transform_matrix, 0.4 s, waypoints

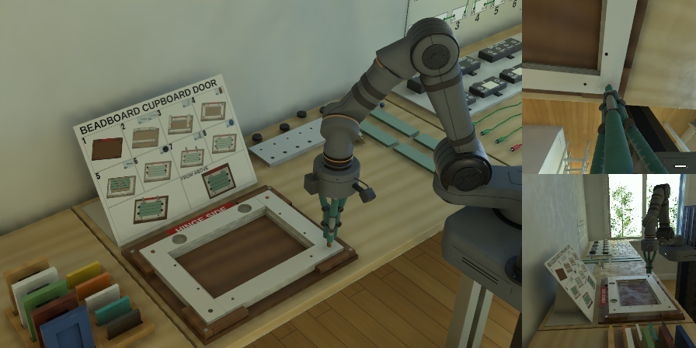R 339 320 847, 0 2 -100, 76 -65 -1, 2. Base. Camera -551 1215 1906, 64 -50 -58, -62 -79 0
matrix: 0.647 0.762 0.004 0.339 0.762 -0.647 0.020 0.320 0.017 -0.010 -1.000 0.847; gripper: 0.002
base: 0.000 0.000 0.000

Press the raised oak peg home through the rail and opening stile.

matrix: 0.642 0.766 0.003 0.339 0.766 -0.642 0.000 0.318 0.003 0.002 -1.000 0.839; gripper: 0.001
